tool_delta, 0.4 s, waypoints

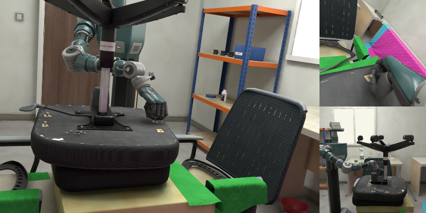R 21 323 1244, 7 100 -5, 83 -9 -55, 0, tips 15 35 106, 21 52 108, 7 45 75, -10 41 66, -22 40 59. Camera 1144, 2 21 98, 99 -11 0

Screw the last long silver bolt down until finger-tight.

R501500500500500500501t504498500i498501500m500500500r500500499l500500500
